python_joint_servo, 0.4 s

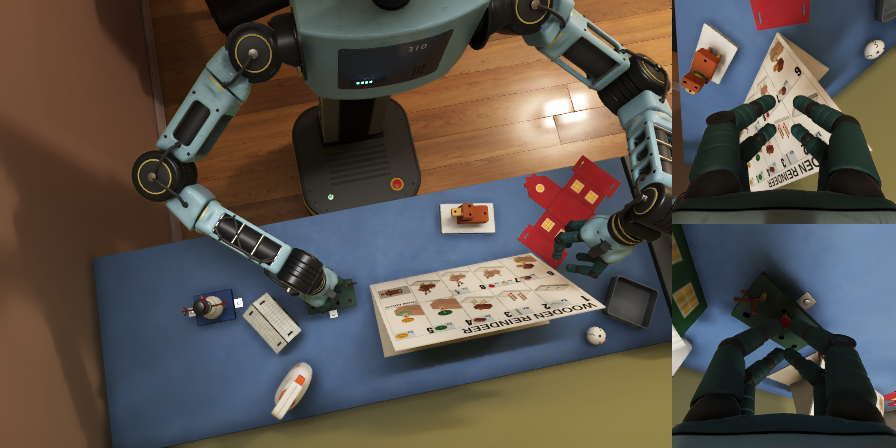R joints 57 55 -73 106 68 -69 -86, 491 -192 789, 20 19 -96, -71 71 0, 6, tips 18 -9 131, 19 13 132, -19 6 131, -19 -6 131. L joints 56 54 -35 98 -101 103 64, 516 284 971, 16 -22 -96, 86 51 3, 17, tips 18 17 131, 19 -16 131, -19 -17 131, -19 16 131. Torso joints 640. Base. Camera 529 -186 1869, -18 4 -98, 19 98 0
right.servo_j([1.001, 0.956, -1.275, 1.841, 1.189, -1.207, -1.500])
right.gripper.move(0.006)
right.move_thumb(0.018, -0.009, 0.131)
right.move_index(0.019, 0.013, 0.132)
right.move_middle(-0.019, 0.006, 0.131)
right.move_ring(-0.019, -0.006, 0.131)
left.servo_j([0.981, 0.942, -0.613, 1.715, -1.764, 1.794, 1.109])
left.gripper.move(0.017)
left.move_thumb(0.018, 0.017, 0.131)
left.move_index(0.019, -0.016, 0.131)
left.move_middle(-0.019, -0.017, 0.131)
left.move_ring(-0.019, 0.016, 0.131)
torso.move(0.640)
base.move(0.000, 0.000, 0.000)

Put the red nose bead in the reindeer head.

right.servo_j([1.047, 0.973, -1.238, 1.882, 1.238, -1.277, -1.491])
right.gripper.move(0.000)
right.move_thumb(0.018, -0.004, 0.130)
right.move_index(0.019, 0.006, 0.129)
right.move_middle(-0.019, 0.002, 0.129)
right.move_ring(-0.019, -0.002, 0.129)
left.move_ring(-0.019, 0.017, 0.131)
